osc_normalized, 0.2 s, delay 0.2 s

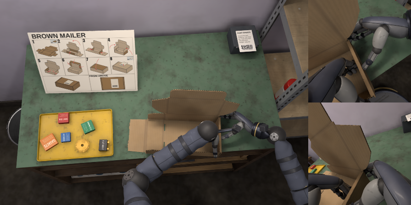R 548 -107 62, -13 88 -45, 99 12 -5, 88, tips 14 -5 124, 21 98 125, 4 98 125, -13 98 122, -28 97 106. L 467 -75 46, -52 -19 -84, -86 11 50, 80, tips 13 1 124, 23 -95 126, 4 -93 125, -12 -95 122, -27 -95 107. Base. Camera 213 201 1266, 36 -3 -93, -8 -100 0

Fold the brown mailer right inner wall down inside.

[-0.012, 0.001, -0.015, -0.002, -0.071, -0.012, -0.52, 0.000, 0.000, 0.000, 0.000, 0.000, 0.000, 0.000, 0.000, 0.000, 0.000, 0.000, 0.000, 0.000, 0.000, 0.000, 0.000, 0.003, 0.003, -0.020, -0.032, 0.009, -0.32, 0.006, -0.003, 0.001, -0.007, 0.003, -0.004, 0.000, 0.000, 0.000, 0.000, 0.000, 0.000, 0.000, 0.000, 0.000, 0.000, 0.000, 0.000]
